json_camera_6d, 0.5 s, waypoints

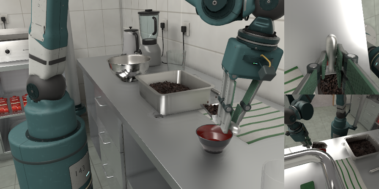R 230 68 699, -14 88 45, -99 -10 -9, 19. Camera 460, -4 -94 -34
{"arm": {"position": [0.230, 0.068, 0.699], "rotation": [0.036, 0.456, -0.889, -0.990, -0.105, -0.094], "gripper": 0.019}}

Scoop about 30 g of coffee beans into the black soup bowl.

{"arm": {"position": [0.238, 0.103, 0.639], "rotation": [0.038, 0.331, -0.943, -0.992, -0.105, -0.076], "gripper": 0.000}}
